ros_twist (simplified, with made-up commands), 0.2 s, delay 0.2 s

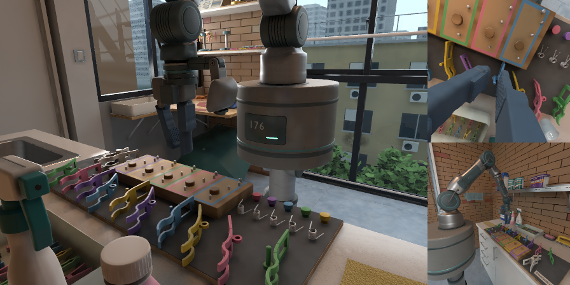R 535 4 162, -1 0 -100, -6 100 0, 15. Base. Camera 967 414 347, -76 -58 -28, -60 80 -3

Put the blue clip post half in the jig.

twist: {linear: {x: 0.024, y: 0.029, z: -0.129}, angular: {x: 0.00, y: 0.00, z: 0.00}}
gripper: {position: 0.015}
cmd_vel: {linear: {x: 0.000, y: 0.000}, angular: {z: 0.00}}
